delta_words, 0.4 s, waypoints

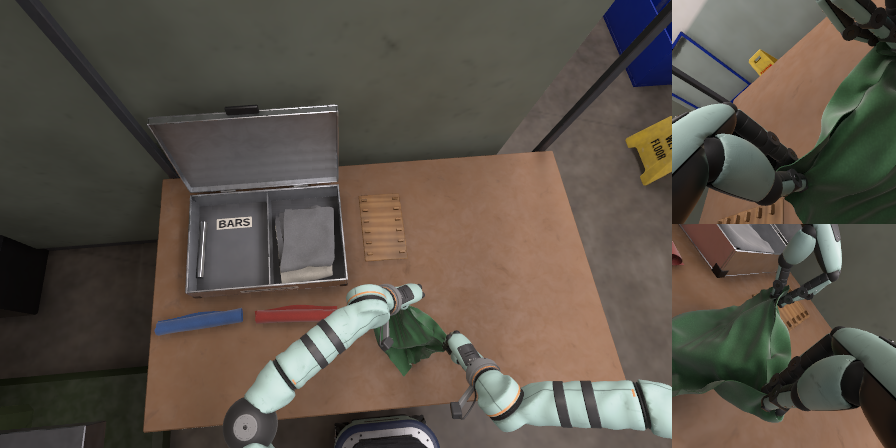R 258 912 40, -2 100 6, -29 -7 96, 0, tips 13 35 106, 19 41 105, 2 37 105. L 172 911 146, 9 99 5, -89 11 -45, 0, tips 13 -31 105, 18 -42 105, 4 -38 106. Base. Camera 1891, 0 94 35, 100 0 0

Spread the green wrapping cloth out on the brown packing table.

R right 5 up 37 away 27 tipaway 2 ccw 6 tipleft 1t502524491i497487494m502495497 L left 27 up 37 away 6 tipaway 1 ccw 5 tipright 1t505465481i497522488m501512493 B500500500
